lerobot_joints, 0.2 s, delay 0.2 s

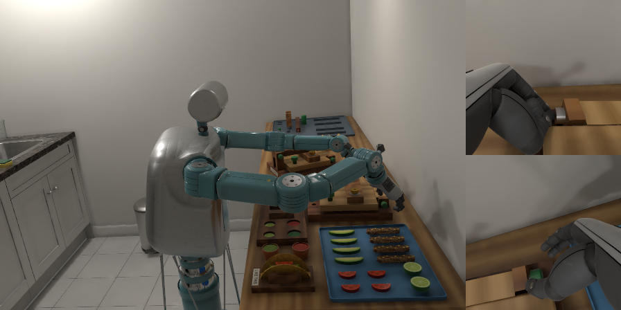R joints 95 29 -73 60 -102 68 -89, 717 -161 86, 7 73 -68, 64 -55 -53, 52, tips 15 27 125, 21 93 125, 4 93 125. L joints 88 12 -72 45 79 -41 48, 747 22 53, 0 -68 -74, -99 -8 7, 0, tips 21 -44 80, 17 -48 125, 6 -44 75. Torso joints 220. Base. Camera 228 -1480 734, -2 95 -31, 99 -2 -11
{"right_j1.pos": 94.6, "right_j2.pos": 28.8, "right_j3.pos": -72.8, "right_j4.pos": 59.9, "right_j5.pos": -102.1, "right_j6.pos": 67.9, "right_j7.pos": -88.7, "right_grip.pos": 54, "right_thumb_x.pos": 14.8, "right_thumb_y.pos": 26.6, "right_thumb_z.pos": 124.5, "right_index_x.pos": 20.9, "right_index_y.pos": 93.4, "right_index_z.pos": 125.3, "right_middle_x.pos": 4.3, "right_middle_y.pos": 93.4, "right_middle_z.pos": 125.2, "left_j1.pos": 88.5, "left_j2.pos": 11.9, "left_j3.pos": -71.6, "left_j4.pos": 45.4, "left_j5.pos": 79.2, "left_j6.pos": -41.4, "left_j7.pos": 47.9, "left_grip.pos": 0, "left_thumb_x.pos": 21.4, "left_thumb_y.pos": -44.5, "left_thumb_z.pos": 80.5, "left_index_x.pos": 17.2, "left_index_y.pos": -47.8, "left_index_z.pos": 124.5, "left_middle_x.pos": 6.0, "left_middle_y.pos": -43.7, "left_middle_z.pos": 74.5, "t1.pos": 220.2, "forward.pos": 0.0, "left.pos": 0.0, "turn_left.pos": 0.0}

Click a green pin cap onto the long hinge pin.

{"right_j1.pos": 99.0, "right_j2.pos": 23.7, "right_j3.pos": -78.0, "right_j4.pos": 62.2, "right_j5.pos": -110.0, "right_j6.pos": 80.6, "right_j7.pos": -53.7, "right_grip.pos": 53, "right_thumb_x.pos": 14.7, "right_thumb_y.pos": 26.7, "right_thumb_z.pos": 124.5, "right_index_x.pos": 21.1, "right_index_y.pos": 92.6, "right_index_z.pos": 125.3, "right_middle_x.pos": 4.4, "right_middle_y.pos": 93.2, "right_middle_z.pos": 124.8, "left_j1.pos": 88.5, "left_j2.pos": 11.9, "left_j3.pos": -71.6, "left_j4.pos": 45.4, "left_j5.pos": 79.2, "left_j6.pos": -41.4, "left_j7.pos": 47.9, "left_grip.pos": 0, "left_thumb_x.pos": 22.1, "left_thumb_y.pos": -44.9, "left_thumb_z.pos": 80.9, "left_index_x.pos": 17.0, "left_index_y.pos": -47.6, "left_index_z.pos": 124.4, "left_middle_x.pos": 5.9, "left_middle_y.pos": -43.7, "left_middle_z.pos": 74.4, "t1.pos": 220.2, "forward.pos": 0.0, "left.pos": 0.2, "turn_left.pos": 0.0}
